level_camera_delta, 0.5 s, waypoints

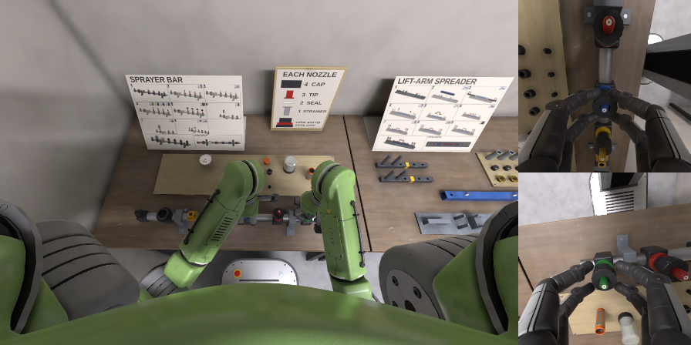R 164 696 203, 0 100 0, -99 0 11, 30, tips 19 -23 146, 18 23 146, -18 23 147, -18 -23 146. L -36 687 206, -1 100 0, 0 0 -100, 10, tips 19 13 145, 18 -13 145, -18 -12 145, -18 12 145. Base. Head 0 63. Camera 806, 0 89 45, 100 0 0

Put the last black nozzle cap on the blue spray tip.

R500500499500370500499t500499500i500500500m500500500r500499500 L500508500500561500490t499494498i502510496m502506498r502491497 B500500500
